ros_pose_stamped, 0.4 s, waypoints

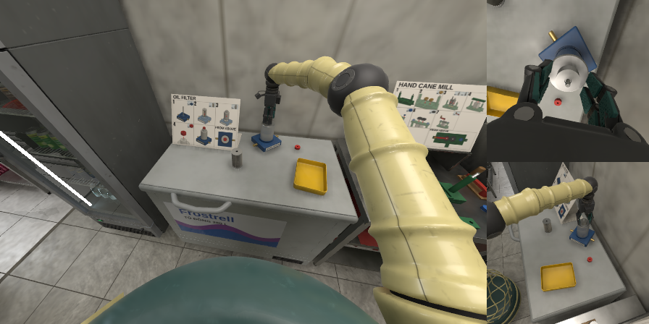R 975 83 184, -1 -1 -100, 100 -8 -1, 62. Camera 130 20 656, 69 17 -70, 24 -97 0
pose: {position: {x: 0.9746, y: 0.0825, z: 0.1836}, orientation: {x: -0.735, y: -0.678, z: 0.008, w: 0.002}}
gripper: {position: 0.0616}

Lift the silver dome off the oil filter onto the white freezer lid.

pose: {position: {x: 0.9749, y: 0.0825, z: 0.1742}, orientation: {x: -0.736, y: -0.677, z: 0.008, w: 0.002}}
